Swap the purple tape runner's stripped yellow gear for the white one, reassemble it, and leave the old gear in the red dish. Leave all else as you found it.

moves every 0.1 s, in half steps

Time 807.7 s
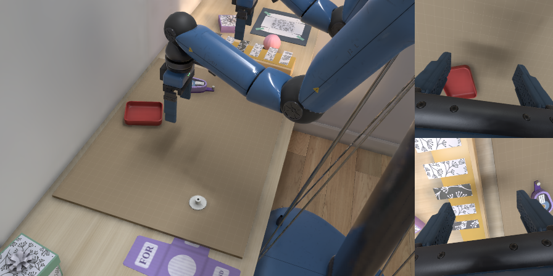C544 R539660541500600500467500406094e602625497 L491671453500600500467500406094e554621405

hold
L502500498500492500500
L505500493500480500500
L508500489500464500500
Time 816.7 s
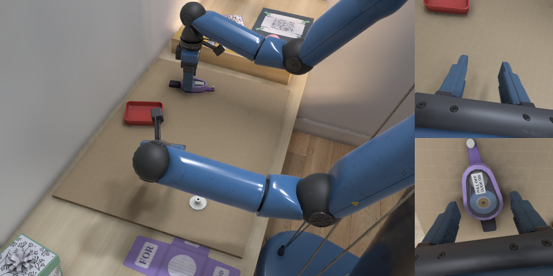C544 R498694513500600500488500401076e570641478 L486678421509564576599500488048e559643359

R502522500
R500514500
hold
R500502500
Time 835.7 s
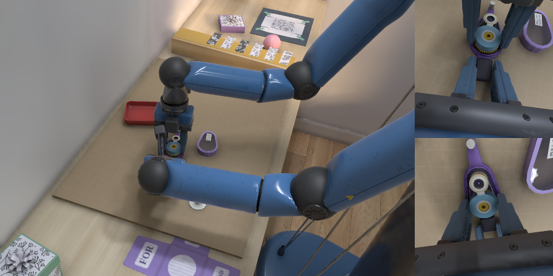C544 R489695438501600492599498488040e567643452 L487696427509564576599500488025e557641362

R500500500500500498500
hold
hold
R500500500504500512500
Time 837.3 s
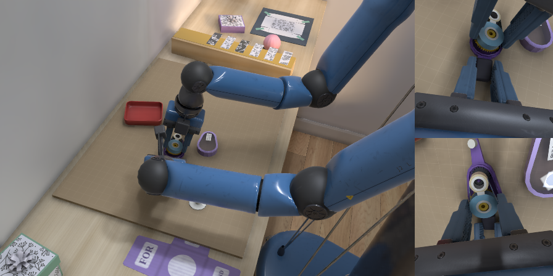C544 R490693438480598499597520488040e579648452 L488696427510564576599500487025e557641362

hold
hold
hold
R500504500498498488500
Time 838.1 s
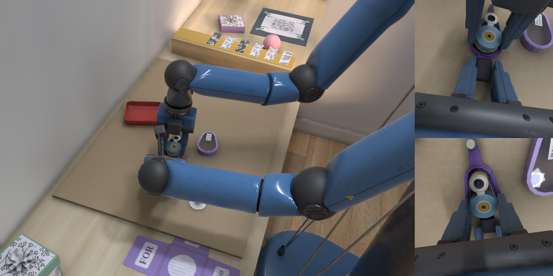C544 R489695438497600497599503488040e570644451 L487696427509564576599500488025e558641362

R500508500499500492500
R500506500
R500504500
R500500500501500508500
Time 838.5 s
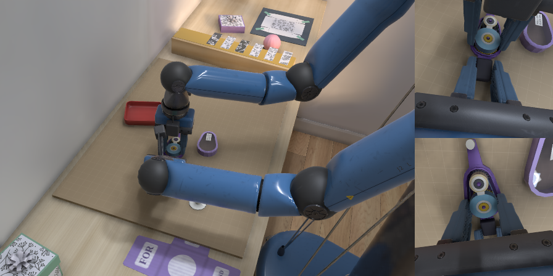C544 R489696438498600496599501488040e568643451 L487696427509564576599500488025e557641362

R500498500502500514500
R502496500503500518500
R502496500503500520500
R500494500
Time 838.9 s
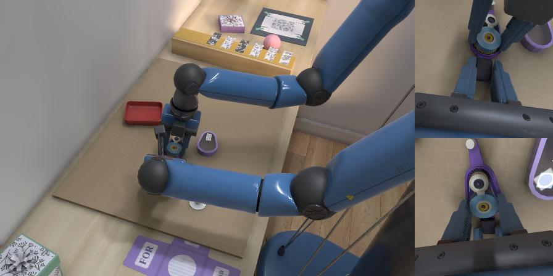C544 R489695438486599498598514489040e576647452 L487696427509564576599500488025e557641362

R500494500
R500492500499500494500
R500490500498500486500
R500490500497500480500
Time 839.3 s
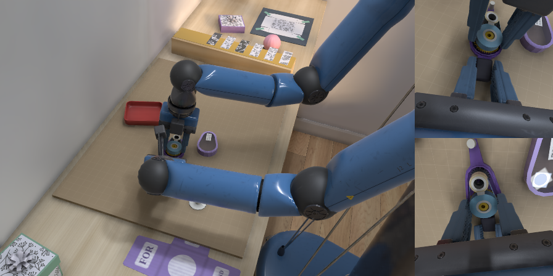C544 R489694438492600497599508488040e573646452 L487696427509564576599500488025e558641362

R498490500497500480500
R500492500498500488500
hold
hold
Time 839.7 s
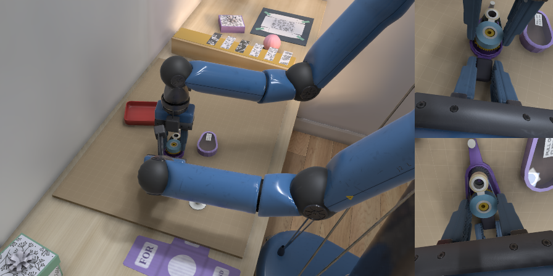C544 R489692438499600496599500488040e568643451 L487696427509564576599500488025e557641362

R500494500 L500500500500500500539
R500486500
R500478500
R500474500
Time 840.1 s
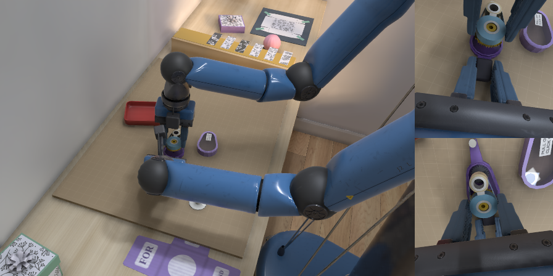C544 R489689438499600496599501488040e568643451 L487696427509564576599500488032e557641362

R500478498494500501500
R499484496486500502500 L500498500
R499486496478500501500 L502488500
R500482498472500502500 L502476498502500500500
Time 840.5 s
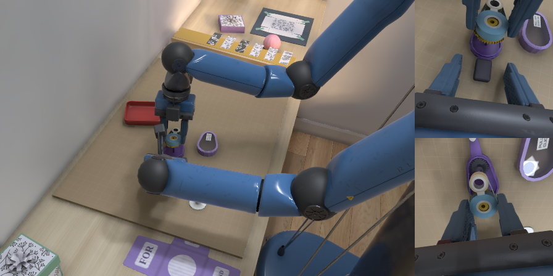C544 R489686438498599486599500488040e568643453 L487695427509564576599500488064e558641362

R499480496470500505500 L501468504514500498500
R499482496472500504500 L500462514528500498500
R499486496476500502500 L500464516532500497500
R500490498482500501500 L500468514532500495500
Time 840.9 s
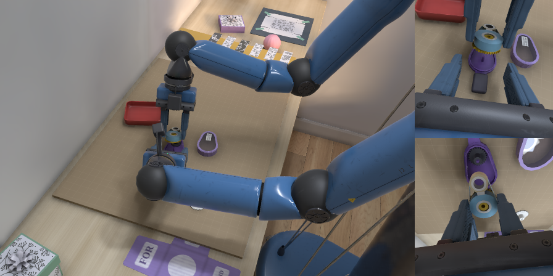C544 R489682437496593464599500488040e569644457 L487686430511548587599500488064e558642361

R500494498492500501500 L499480508520500497500
hold
hold
hold
hold
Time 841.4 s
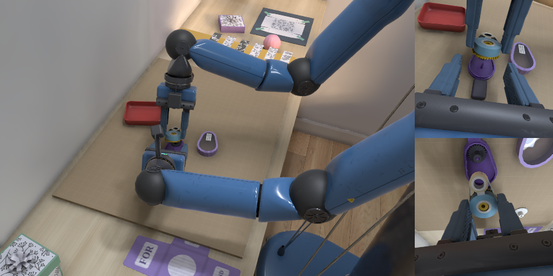C544 R488681437495593463599500488040e569644458 L487685430511543590599500488064e557641360

L504504514500500500494
L506506525
L505506530
L504506526
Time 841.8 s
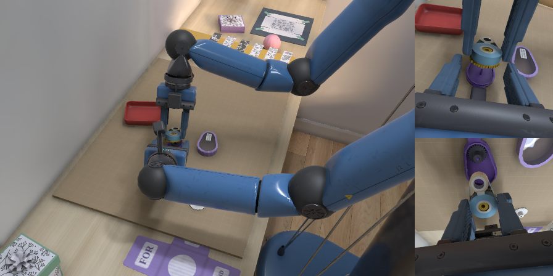C544 R488681437495593463599500488040e569644458 L488686435511543590599500488060e557641362

L503504520
L502502514
hold
L500500500
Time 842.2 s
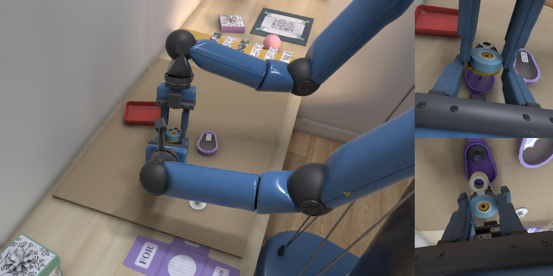C544 R488681437495593463599500488040e569644458 L489687438511543590599500488058e556640363

L500500500502500500481
hold
hold
hold
hold
L500498500500500500497
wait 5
L500498500
hold
hold
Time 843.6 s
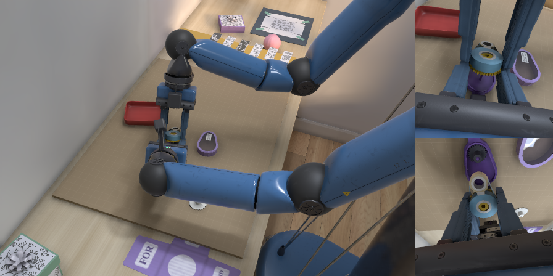C544 R488681437495593463599500488040e569644458 L489687438511542590599500488042e556640363

L500498500500500500492
hold
hold
hold
R500500500500498502500
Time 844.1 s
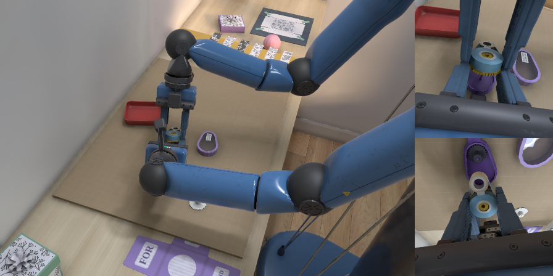C544 R488681437495593463599500488040e569644458 L488687438511542590599500488041e556640363

R500500502500494502500
R500498502501488504500
R500496502501484506500
R500492502501484506500
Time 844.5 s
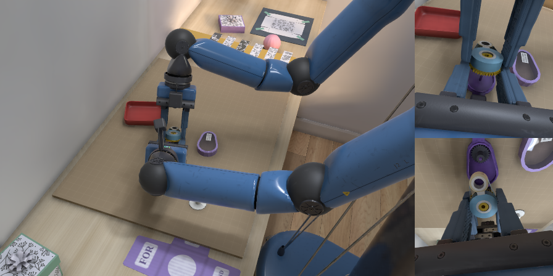C544 R488681437496593463600503497040e569644458 L488686438511542590599500488041e556640364

R500490502501486504500
R502490502501492504500
R501490504
R501490504
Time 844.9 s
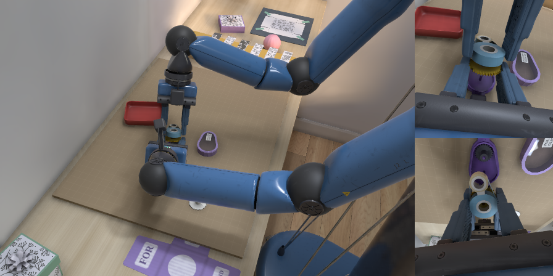C544 R489679438495593463600506503040e569644458 L488686438511542590599500488041e556640363

R501490504
R500492502
hold
hold
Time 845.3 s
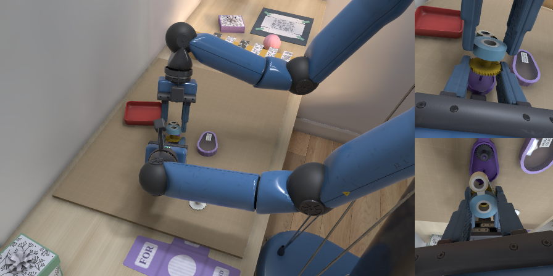C544 R489677438495593463600506503040e568643458 L488686438511542590599500488041e556640363

hold
R494494501 L499500492
R484492504 L499500482
R470496505506502497500 L497500468
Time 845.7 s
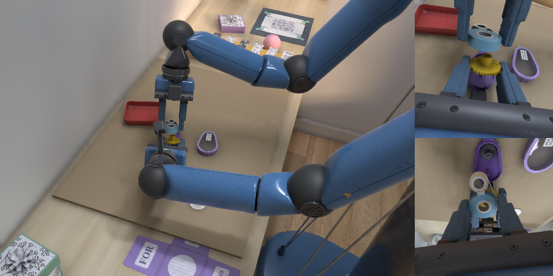C544 R486676439496593463600506503040e567642459 L488687435511542590599500488041e556640363

R456504503514506496500 L496498460
R438520504522508497500 L494498464
R428538507528512496500 L496500476
R434550508532514495500 L498500490
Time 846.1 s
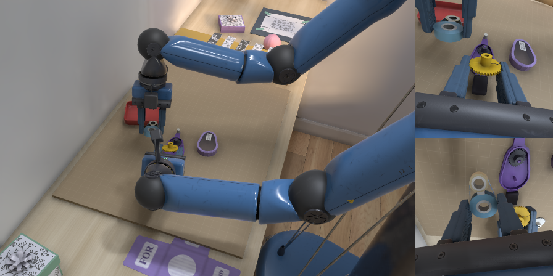C544 R472683440498598480600501496040e555634456 L487686429511542590599500488041e556641360

R449554508532514495500 L502500498
R471548507526512498500 L502500500
R488540504518508501500
R498534502510504500500
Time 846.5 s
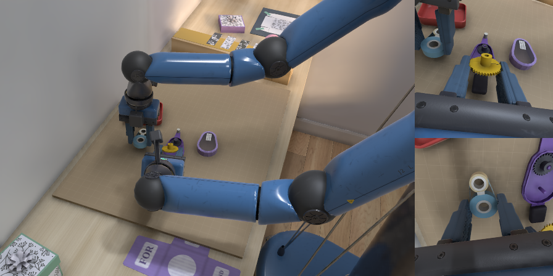C544 R466693441499600497599501489040e546627451 L487687428511542590599500488041e556641360

R500528500
R500522500
R500516500500500500516
R500508500
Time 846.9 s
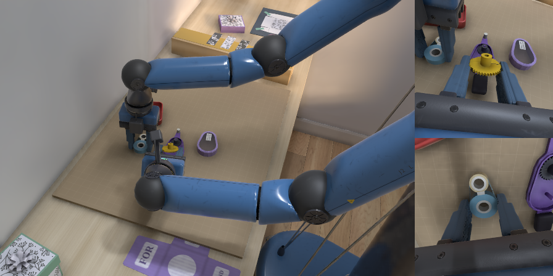C544 R466698441499600498599500489040e545625450 L487687428511542590599500488041e556641360

hold
hold
hold
hold
hold
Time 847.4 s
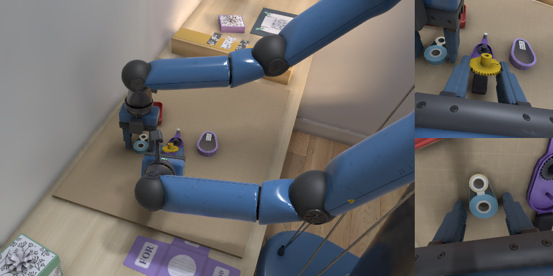C544 R466698441499600498599501489056e545625450 L487686428511542590599500488041e556641360

hold
R500480500
R502460500498500500466
R508446497492500501500
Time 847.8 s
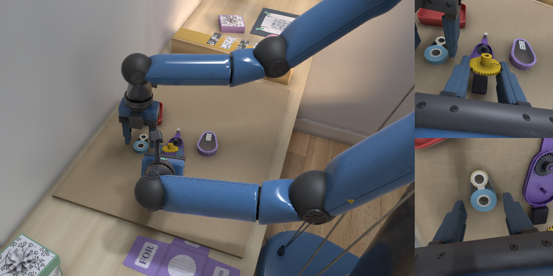C544 R467692441499600496599501489056e546626451 L487687428511542590599500488041e556641360

R519440489486500500500
R539436478477500497500
R558438467471500496500
R567452463467500497500
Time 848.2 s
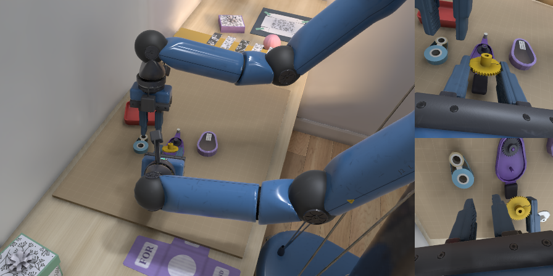C544 R474680436499598482599499489026e554633453 L487687428511542590599500488041e556641360

R567470463467500497500
R556488469473500496500
R539500478481500497500
R521504489490498498500
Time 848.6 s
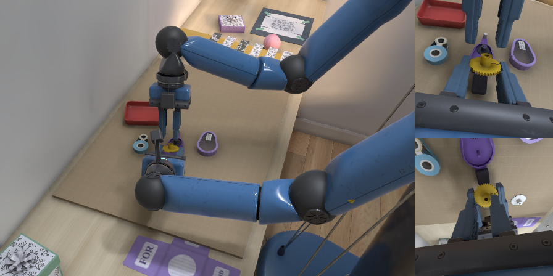C544 R486676430501593463599495489022e563640455 L487686428511542590599500488041e556641360

hold
hold
hold
R501508496
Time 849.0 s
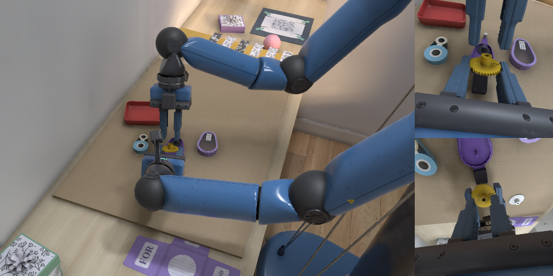C544 R487676429502592461599494490022e564641455 L487687428511542590599500488041e556641360

R501516492500502502500
R501520492
R501518494
R499514494
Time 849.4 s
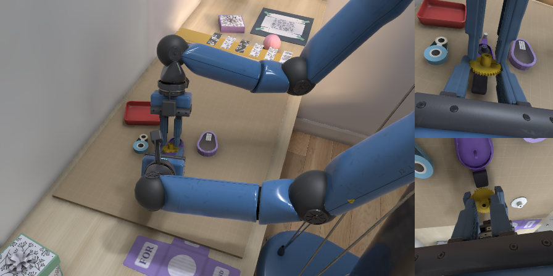C544 R487680428501592461599495489022e565641455 L487686428511542590599500488041e556641360

R499508496
hold
hold
R502500500500500500487
hold
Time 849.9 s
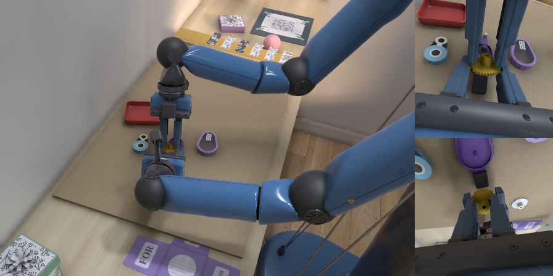C544 R487681427501592461599495489022e565642455 L487686428511542590599500488041e556641360

hold
R500498500
hold
hold
R500498500500500500495
R500498500500500500504
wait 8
L500500500500500502515
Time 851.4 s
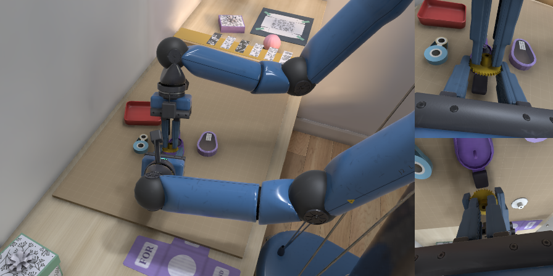C544 R487681427501592461599495489013e565642455 L487686428511542590599500488041e556641360

hold
hold
hold
hold
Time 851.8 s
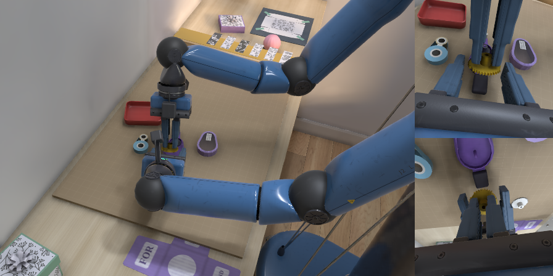C544 R487681427501592461599495489013e565642455 L487687428511542590599500488056e557641360

hold
R501496506 L501496492500500500504
R502488516 L499488478
R496482527502500500500 L487480466498500500534
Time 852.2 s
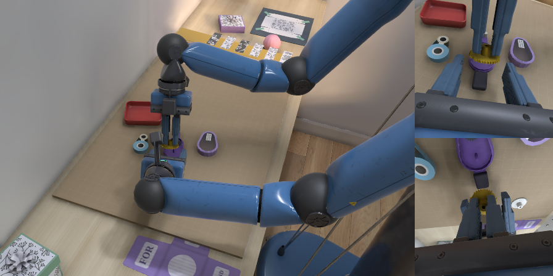C544 R487679430501592462599495489013e565642455 L487685425511542590599500488067e557642359

R486484541506500499500 L470474462494500501500
R475492559512500500500 L453470459490500502500
R464502579518500499500 L444468452486500500500
R459510587520500501500 L441464448484500500500
